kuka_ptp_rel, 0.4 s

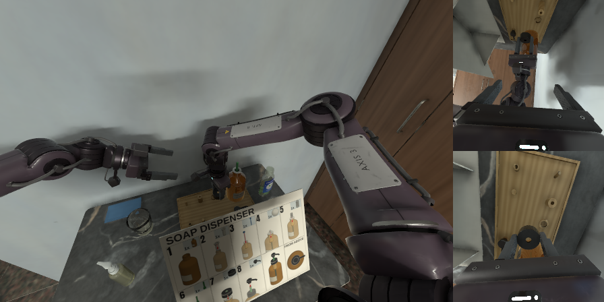R joints 107 23 -124 87 -63 16 -131, 533 -127 103, 1 0 -100, 96 27 1, 46. L joints 105 49 -109 97 -21 39 77, 549 25 302, 4 -88 -47, 100 5 0, 110. Torso joints 679. Base. Camera 138 -27 652, 74 -26 -62, -33 -95 0

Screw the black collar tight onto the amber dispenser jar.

R: PTP_REL {A1 11.09, A2 2.36, A3 1.60, A4 0.94, A5 -7.96, A6 9.18, A7 -9.23}
R: GRIP(40.4)
L: PTP_REL {A1 -1.49, A2 -3.11, A3 -1.88, A4 -0.96, A5 3.36, A6 -2.25, A7 0.66}
SET_torso({t1 -1.2})
